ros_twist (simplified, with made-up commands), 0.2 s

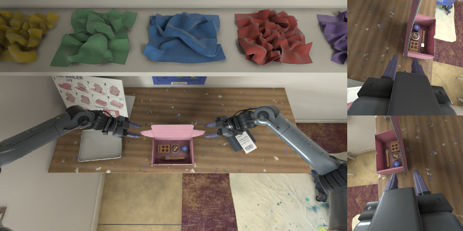R 417 -180 192, -4 67 -74, 100 1 -5, 45. L 415 191 193, -3 -67 -74, -100 -1 4, 40. Base. Camera 216 0 937, 36 0 -93, 0 -100 0

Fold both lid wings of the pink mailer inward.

right_twist: {linear: {x: -0.002, y: 0.073, z: -0.083}, angular: {x: 0.00, y: 0.00, z: 0.00}}
right_gripper: {position: 0.040}
left_twist: {linear: {x: -0.005, y: -0.072, z: -0.082}, angular: {x: 0.00, y: 0.00, z: 0.00}}
left_gripper: {position: 0.017}
cmd_vel: {linear: {x: 0.000, y: 0.000}, angular: {z: 0.00}}
